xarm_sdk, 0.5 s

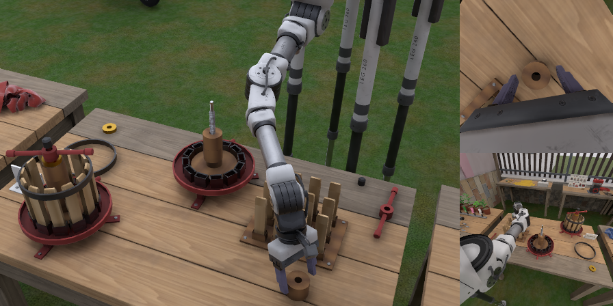R 750 519 50, 0 26 -96, 100 -2 0, 78. Base. Camera 1329 1016 1016, -48 -62 -62, -79 61 -1
arm.set_servo_cartesian([749.9, 518.8, 50.1, -179.7, -15.2, 88.7])
arm.set_gripper_position(600)
base.move(0.0, 0.0, 0.0)

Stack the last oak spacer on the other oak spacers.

arm.set_servo_cartesian([750.1, 518.2, 39.7, -179.9, -15.3, 88.6])
arm.set_gripper_position(291)
base.move(0.1, 0.1, 0.0)
